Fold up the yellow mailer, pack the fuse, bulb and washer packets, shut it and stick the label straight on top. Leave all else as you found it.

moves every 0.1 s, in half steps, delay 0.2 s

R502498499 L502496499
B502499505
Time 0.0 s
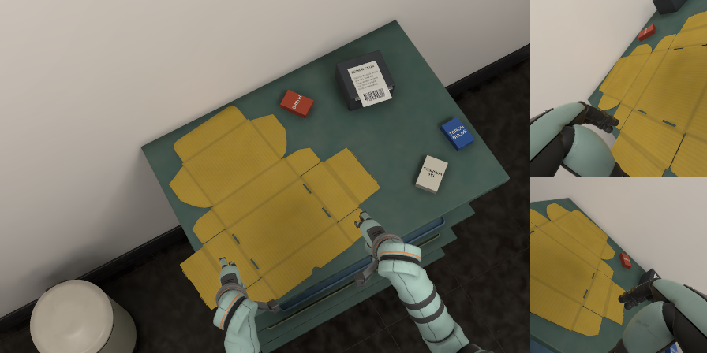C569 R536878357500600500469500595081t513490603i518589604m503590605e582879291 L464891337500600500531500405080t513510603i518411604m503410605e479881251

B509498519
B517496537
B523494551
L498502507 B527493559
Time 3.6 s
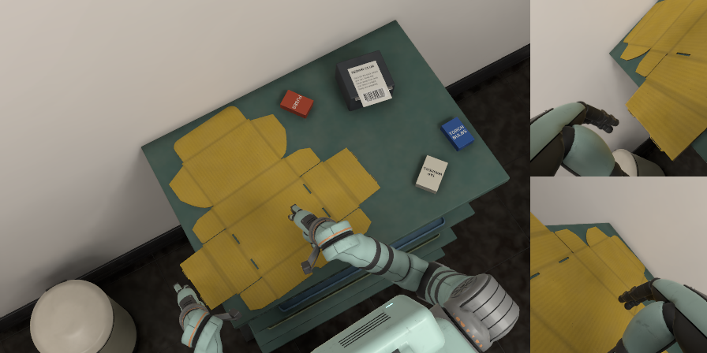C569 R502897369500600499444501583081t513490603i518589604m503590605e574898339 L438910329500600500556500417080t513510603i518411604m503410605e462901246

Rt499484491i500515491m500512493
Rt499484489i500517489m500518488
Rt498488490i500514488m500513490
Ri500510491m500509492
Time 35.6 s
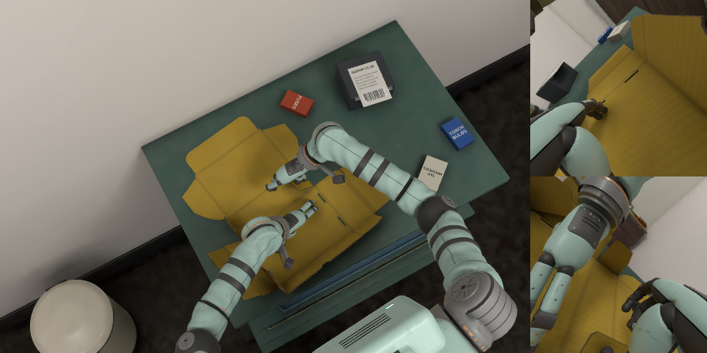C569 R494910404489599497406488469030t512510591i513569592m505536562e576874371 L498924378501600502434502425080t513532588i518390589m503389590e447868298

R531458529495510491500
R518438527491520484500 Lt496497503
R511452519488526484500
R509476511484528488500 Lm501514507
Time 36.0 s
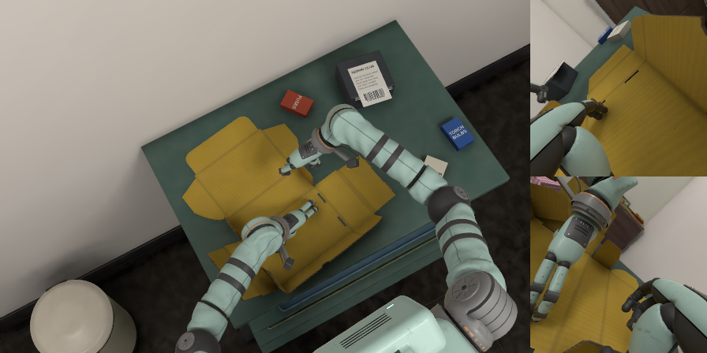C569 R501901410494600494403493477030t513510591i513569592m505536562e580868375 L498924378501600502434502425080t513531589i518390589m504389591e447868298

R508488506484526490500
R508492506484526490500
R510492505482528492500
R510492505482528492500
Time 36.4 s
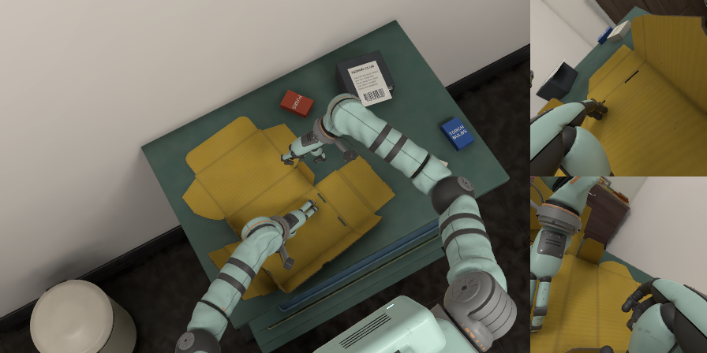C569 R504897412501598481400501500030t513510591i513569592m505536562e582864378 L498924378501600502434502425080t513531589i518390589m504389591e447868298

R510492505482526492500
R511492506482526492500
R512492505484526490500 Lt497497503
R512492505482526489500
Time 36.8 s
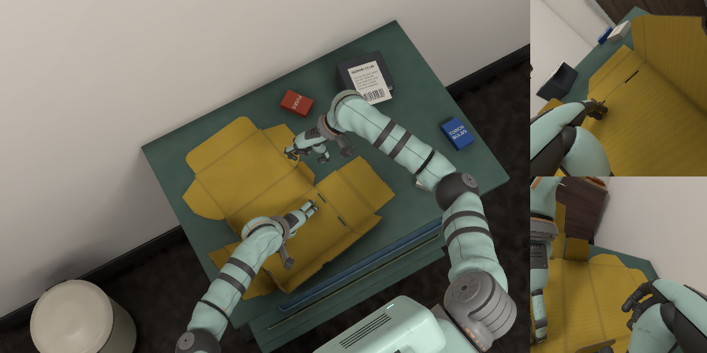C569 R506895412501595469402507518030t513510591i513569592m505536562e584862379 L498924378501600502434502425080t513531589i518390589m503389591e447868298

R511492506481528490500
R510492505482528492500
R512492505484526490500
R512492505484526490500e507496502
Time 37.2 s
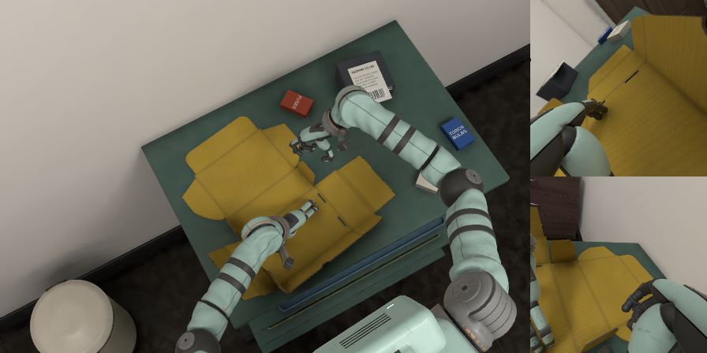C569 R509893413500589454410520539030t513510591i513569592m505536562e586859380 L498924378501600502434502425080t513531589i518390589m503389591e447868298

R512492505482528492500
R512492505482528492500
R512492505484526490500
R511494504484524490500
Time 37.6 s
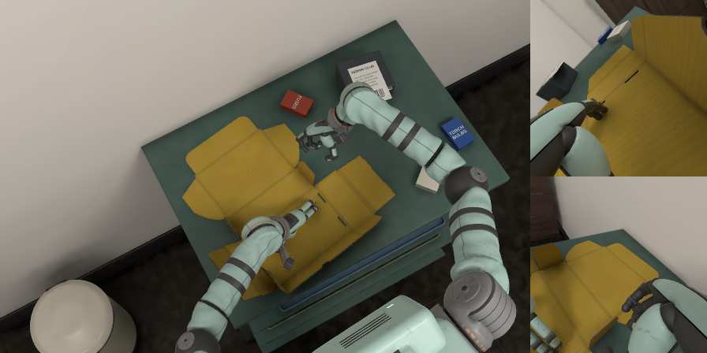C569 R511892414495582443421532553030t513510591i513569592m505536562e588858381 L498924378501600502434502425080t513531589i518390589m503389591e447868298

R507494502490516495500
R501496502
hold
hold
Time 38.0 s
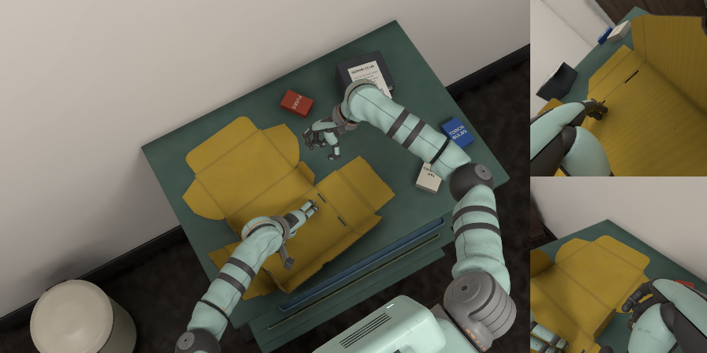C569 R513891414492579439428537558030t513510591i513569592m505536562e590856381 L498924378501600502434502425080t513531589i518390589m503389591e447868298

Lt497496503
hold
hold
R498500501 Lt497496504
hold
R499500498499500498500
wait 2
Rt500500501i500502501
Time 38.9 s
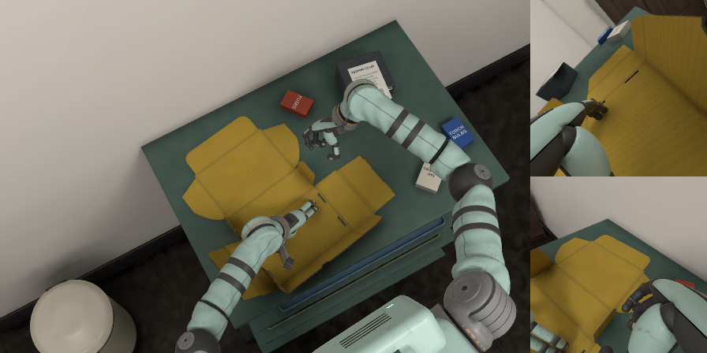C569 R512891414492579439428538558030t513510591i513569592m505536562e589856381 L498924378501600502434502425080t513531589i518390589m503389591e447868298

Rt501492506i500511503m500503509
Rt501480509i502526503m498523530
Rt501470505i504534499m498555533
Rt499466492i505529494m499568518 Lt498496503
Ri504517494m500551501
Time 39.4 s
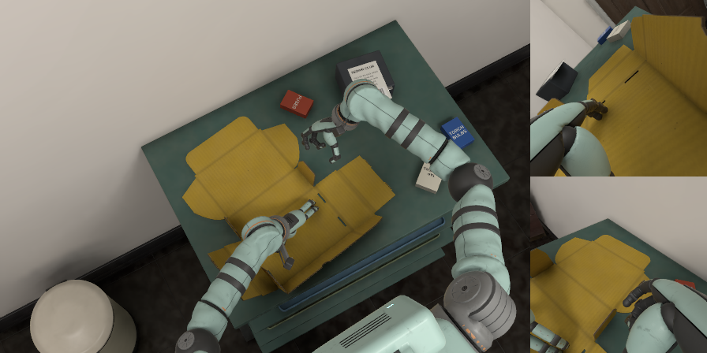C569 R512891414492579439428538558069t514493600i514593596m503555591e589856381 L498924378501600502434502425080t513531589i518390589m503389591e447868298

Rm501525494
Rm500511495 Lt498496504m501514508
hold
R497506500496506501500
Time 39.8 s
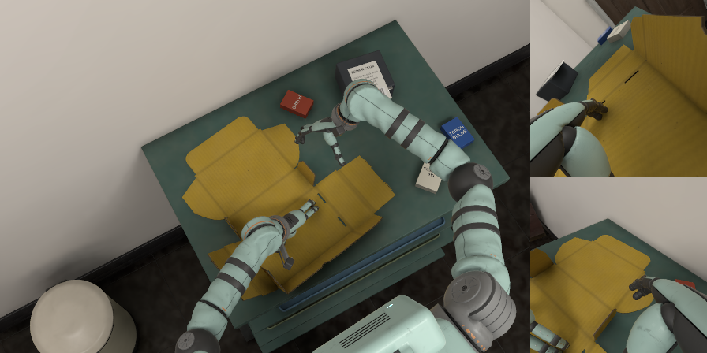C569 R512891414492579439428538558081t513469589i518610590m503609592e589856381 L498924378501600502434502425080t513531589i518390589m503389591e447868298

R489516496490518501500
R483522493487528501500
R485524492486530499500
R486526491486530499500
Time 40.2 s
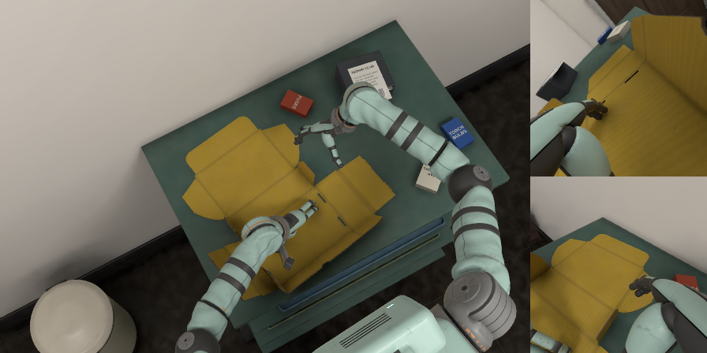C569 R510894413484575436435541564081t513468589i518610590m503611591e589858380 L498924378501600502434502425080t513531589i518390589m503389591e447868298

R486526491486530502500
R486530491487526501500
R487538488492518499500 Lt497496503
R487548485494510500500
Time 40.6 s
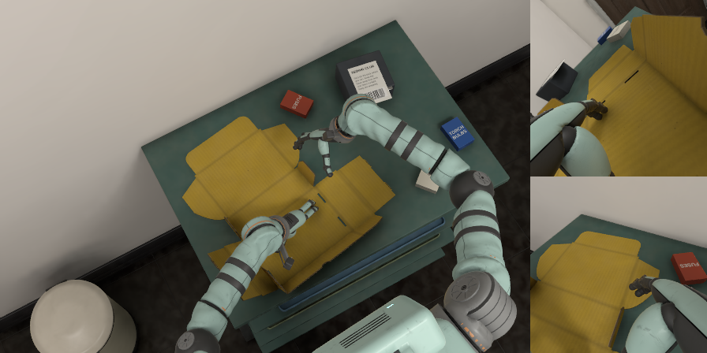C569 R506901410469567433451549572081t513468589i518610590m503611591e590862378 L498924378501600502434502425080t513531589i518390589m503389591e447868298

R491550484 Lm501515507
R498540483
R507522481
R511502480501502502500
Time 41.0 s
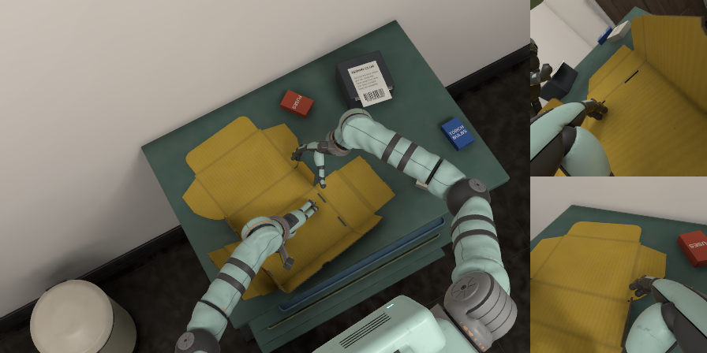C569 R505910407467566433453550573081t513468589i518610590m503611591e590867375 L498924378501600502434502425080t513531589i518390589m503389591e447868298

R514488480505502503500
R514480480510502505500
R516478476511502506500
R518478471509504508500
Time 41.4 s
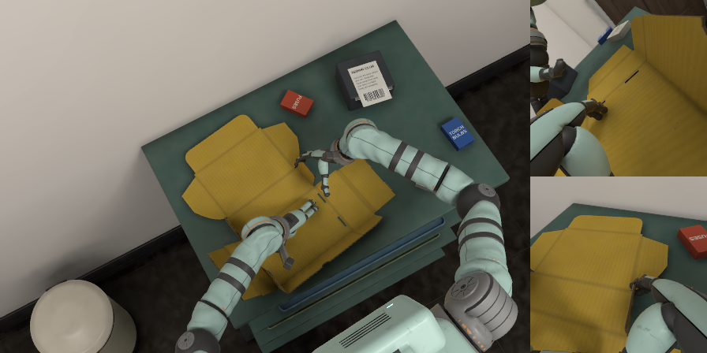C569 R507909403464568436453546576081t513468589i519612588m503611590e597868373 L498924378501600502434502425080t513531589i518390589m504389591e447868298

R522478467509504508500i498496504m501499501 Lt497496504
R525482462511504506500i497493505
R525488459510504505500i496491507e547508472
R526494456508502506500i495489508m501498501
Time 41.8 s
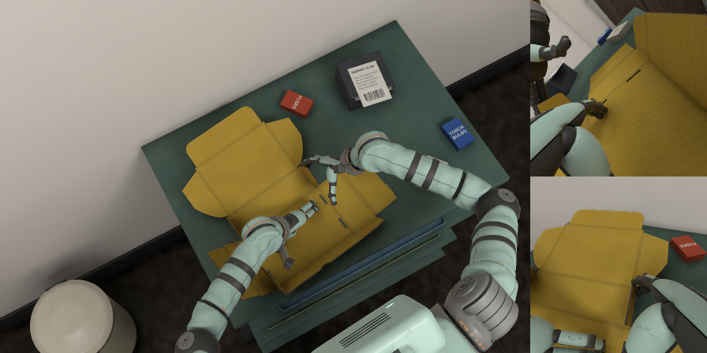C569 R512904396458572445454535582081t513468589i521617585m503611590e608868369 L498924378501600502434502425080t513531589i518390589m506390591e447868298

R527504455508502506500i494488509 Lt498496504m497514508
R525512459508504506500i493486509m501498501
R522516465502504509500i492485510 Lm496514508
R518520471499504508500i492485510m500501500
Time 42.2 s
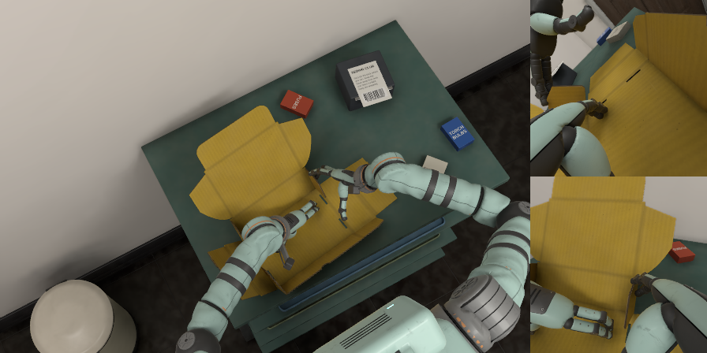C569 R518904387451574453454524586081t513468589i523613587m503610591e618870362 L498924378501600502434502425080t512531589i518390589m505389591e447868298

R513524481501504504500i491490506m501499501
R505520488501502502500i492495502m502497502
Ri492500500m503494504 Lt499496503m497514507
Ri493503498m504492505 Lm496514507
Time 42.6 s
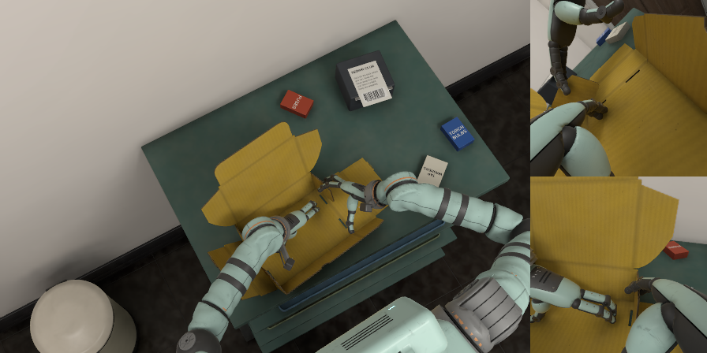C569 R520907384447573457455518587081t513468589i518600596m501616587e622873355 L498924378501600502433502425080t512531589i518390589m505389591e447868298

Ri494505497m505491506
Ri494505495m505490506 Lt500496503
Ri495506495m506488507 Lm496514507
Ri495507494m506487507
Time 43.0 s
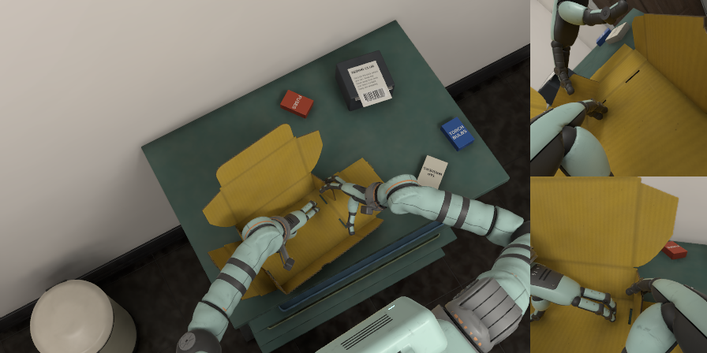C569 R520907384447573458456519588081t513468589i516603595m500617587e623874355 L498924378501600502433502426080t512531589i518390589m504389591e447868298

Ri496508494m507485508
Ri496508494m507483509 Lt500496504
Ri496508494m508481510
Ri496508493m508480510 Lm495514507
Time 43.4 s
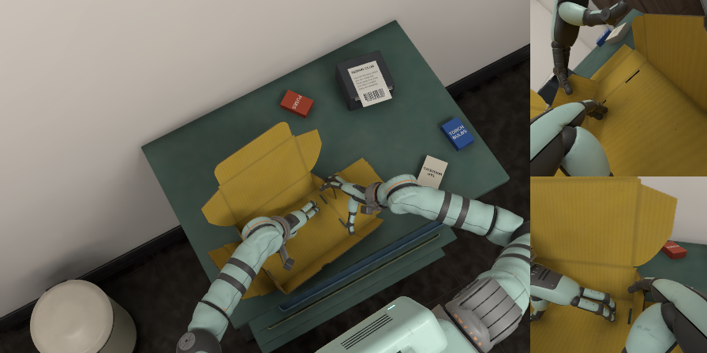C569 R520907384447574458456519588081t513468589i517606592m501618586e623874355 L498924378501600502433502426080t512531588i518390589m504390591e447868298

R496504495t500505505i499497503m504484511
R498506491493500498500i500496504m503487510 Lt500496504
R498508489493502498500t500504504i500495504m502488509 Lm495513507
R499510490493500498500t500502502i498497502
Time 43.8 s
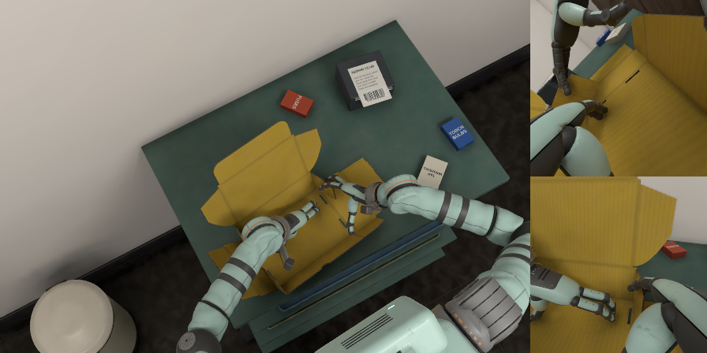C569 R520907383447574458457519588081t513472592i520604595m501616588e623874354 L498924378501600502433502426080t512531589i518390589m504390591e447868298

R501510492493498498500i497498501
R502510493493498498500t500501501m503493504
R500510494493498498500t500502501m503495502
R500510494493500498500t500502501 Lt501496503
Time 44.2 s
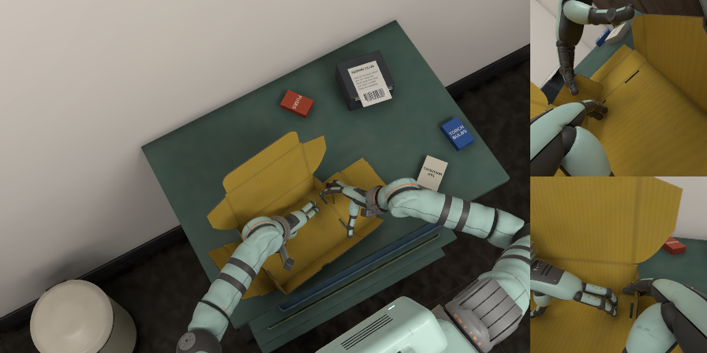C569 R521908382447573457457521588081t513474594i521600598m501615590e623874353 L498924378501600502433502426080t512531589i518390589m504389591e447868298

R499510496t500503501m503495502
Rt500502501i497499500
Rt500508504i497493503m502491505
R497504500t500518508i497486505m502488507 Lt501496504
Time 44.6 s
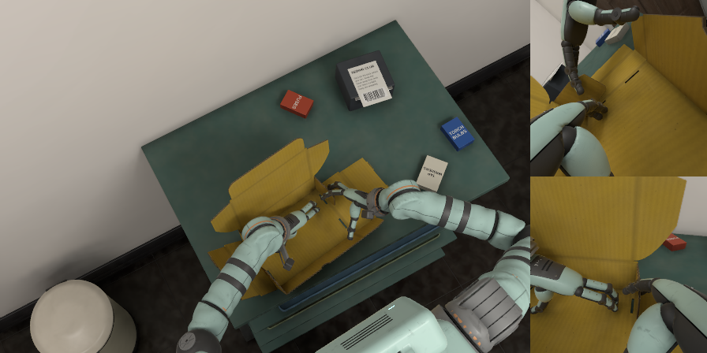C569 R521909381447573456458522588081t513476595i521600598m501616588e624874353 L498924378501600502433502426080t512531589i518390589m504389591e447868298

Rt501527509i497481505m502485507
R497502500496498498500t501524507i497485504m502486507
Rt500484493i498515494m503492507
Rt499478492i498524491m503492508
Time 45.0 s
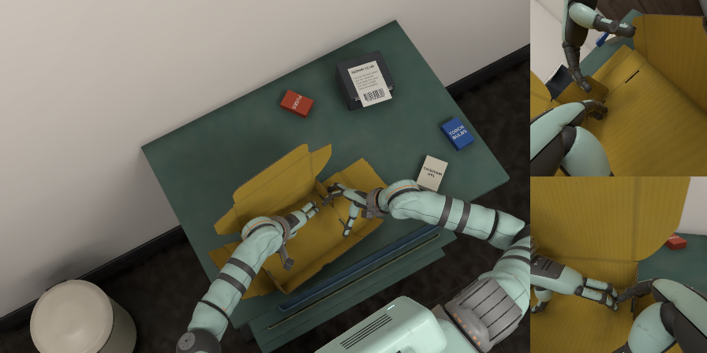C569 R521909381448573456458523588081t513500604i519581604m500609591e623874353 L498924378501600502433502426080t513531589i518390589m504389591e447868298

Ri498527488m504490508 Lm495513506
Ri496520489m505484510
Ri495515490m505480510
Rm506477511
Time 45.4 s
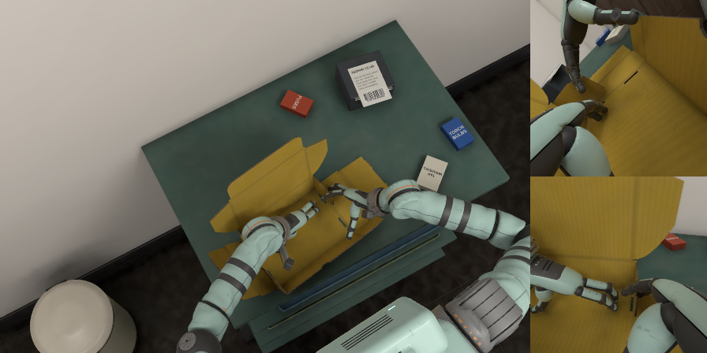C569 R522909381447573457458522588081t512478597i521602597m499614592e624874353 L498924378501600502433502426080t512531589i518390589m502390590e447868298

Ri493509492m506474511 Lm498513507
Ri493508493m507471511
Rt500499499i492506495m507473510 Lt502496503m499513507
R495508497490496498500t500503502i496498502m505480510
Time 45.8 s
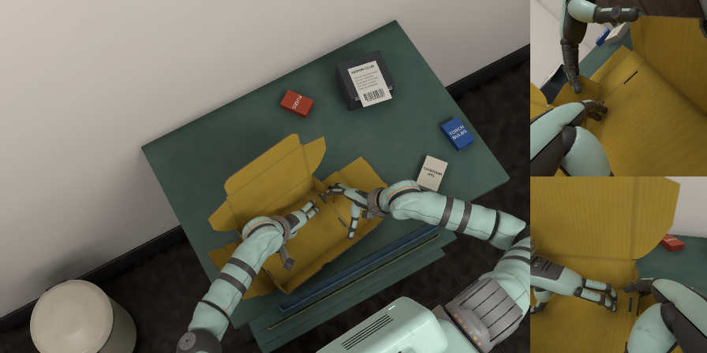C569 R522909381447574458459521589081t512477596i521602596m499614592e624874353 L498924378501600502433502426080t512531589i518390589m502390590e447868298

R495510494486496496500t500508505i496496503m505479511
R496512495482496495500i497495503m504480511 Lt502496504
R496510495482498495500i497497502m504486507 Lm499512507
R496510495485498495500m505485507
